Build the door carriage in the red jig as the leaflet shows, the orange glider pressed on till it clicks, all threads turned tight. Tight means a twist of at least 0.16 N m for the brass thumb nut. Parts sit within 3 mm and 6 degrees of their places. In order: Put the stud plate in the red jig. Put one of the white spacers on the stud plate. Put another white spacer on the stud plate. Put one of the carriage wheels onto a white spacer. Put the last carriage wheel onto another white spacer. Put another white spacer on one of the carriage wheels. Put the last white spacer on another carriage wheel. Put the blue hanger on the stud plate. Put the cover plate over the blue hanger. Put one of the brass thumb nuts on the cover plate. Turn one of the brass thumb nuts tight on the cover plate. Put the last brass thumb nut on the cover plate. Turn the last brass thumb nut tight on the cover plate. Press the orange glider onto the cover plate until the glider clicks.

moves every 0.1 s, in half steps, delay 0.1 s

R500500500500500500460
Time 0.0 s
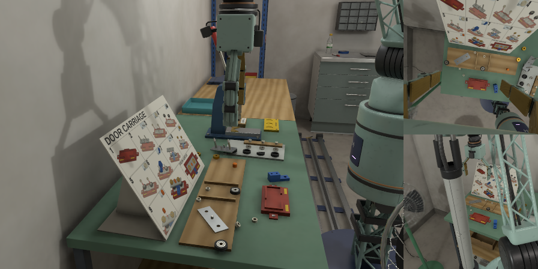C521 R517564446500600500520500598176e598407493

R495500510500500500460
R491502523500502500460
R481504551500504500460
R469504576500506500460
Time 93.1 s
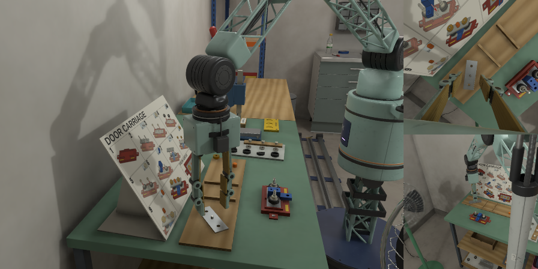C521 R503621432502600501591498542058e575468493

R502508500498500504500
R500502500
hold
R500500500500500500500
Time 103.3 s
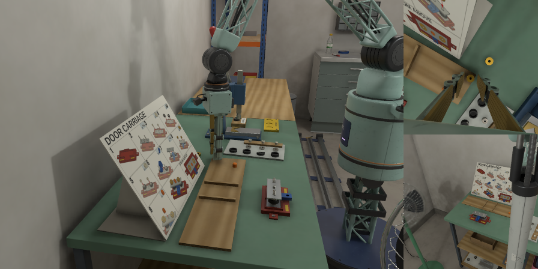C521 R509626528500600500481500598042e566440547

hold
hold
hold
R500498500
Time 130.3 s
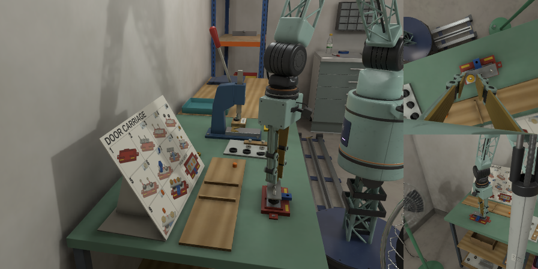C521 R552617466500600500436500423033e598431507

R500500500500584500500
R500500500500582500500
R500500500500582500500
R500500500500582500500
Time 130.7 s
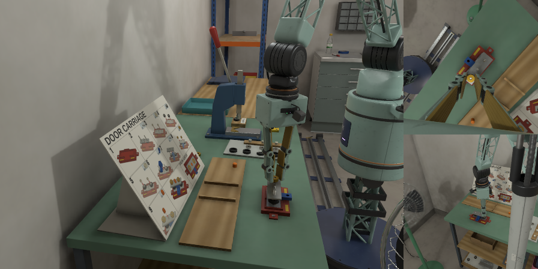C521 R552617466500600500404500474025e598431507

R500500500500582500500
R500500500500584500500
R500500500500582500500
R500500500500582500500
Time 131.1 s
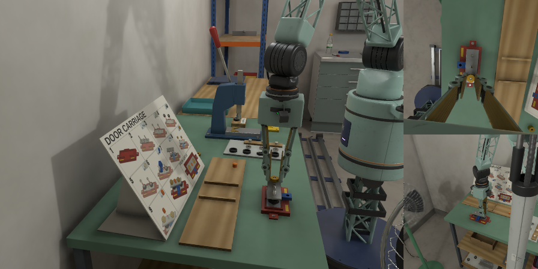C521 R552617466500600500406500534025e598431507

R500500500500582500500
R500500500500582500500
R500500500500582500500
R500500500500582500500
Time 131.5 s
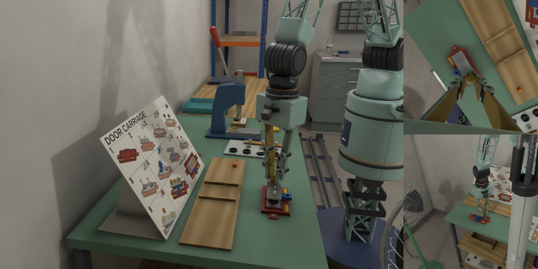C521 R551617466500600500442500582025e598432507

R500500500500584500500
R500500500500584500500
R500500500500582500500
R500500500500582500500
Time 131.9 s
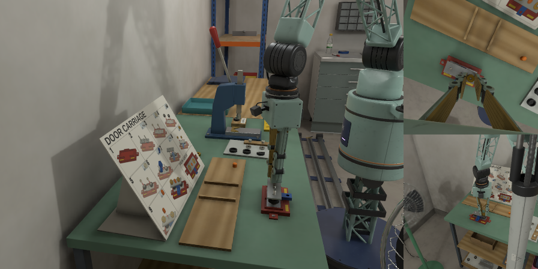C521 R551617466500600500500500600025e597432507

R500500500500582500500
R500500500500582500500
R500500500500582500500
R500500500500582500500
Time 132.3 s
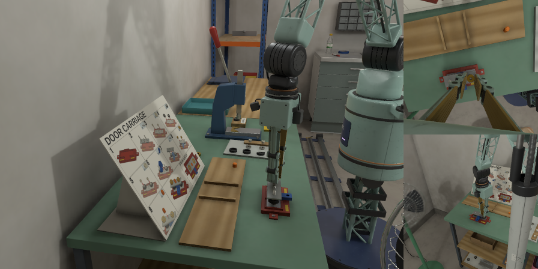C521 R551617466500600500557500582025e597432507

R500500498500584500500
R500500498500584500500
R500500500500582502500
R500500500500582502500
